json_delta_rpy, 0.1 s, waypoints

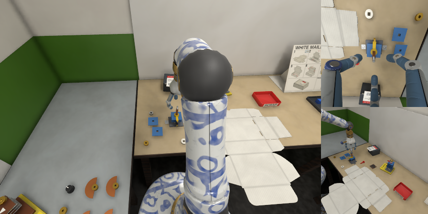R 505 -86 153, 1 0 -100, 62 78 1, 65, tips 0 -41 147, 35 20 147, -35 20 147. Base. Head -15 47. Camera 17 130 691, 66 -17 -73, -26 -97 0

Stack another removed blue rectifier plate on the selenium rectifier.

{"arm": {"position": {"x": 10.3, "y": 28.2, "z": 16.5}, "rotation": {"roll": 0.2, "pitch": 0.9, "yaw": -0.3}, "grip": 0.45, "thumb": {"thumb_x": 0.0, "thumb_y": 0.2, "thumb_z": 0.0}, "index": {"index_x": 0.4, "index_y": 0.1, "index_z": 0.1}, "middle": {"middle_x": -0.1, "middle_y": 0.0, "middle_z": 0.0}}}
